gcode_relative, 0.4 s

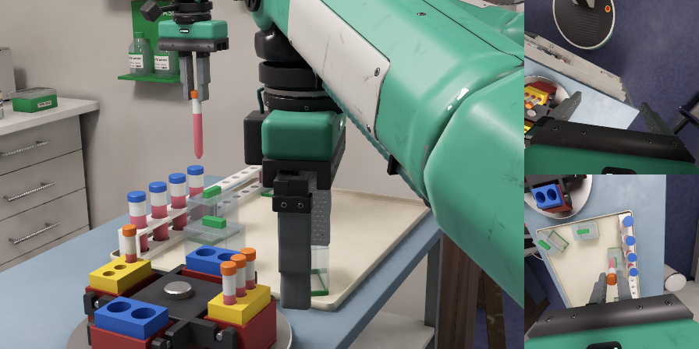R 663 -333 1141, -1 0 -100, 95 -30 -1, 18. L 379 327 1133, 0 0 -100, 0 100 0, 110. Base. Camera 306 843 1354, 20 -94 -28, -98 -20 -2

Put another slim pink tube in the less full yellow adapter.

T1 G91 G1 X7.4 Y93.1 Z11.1 A0.0 B0.0 C0.0 S0.1
T2 G91 G1 X0.1 Y0.4 Z-0.1
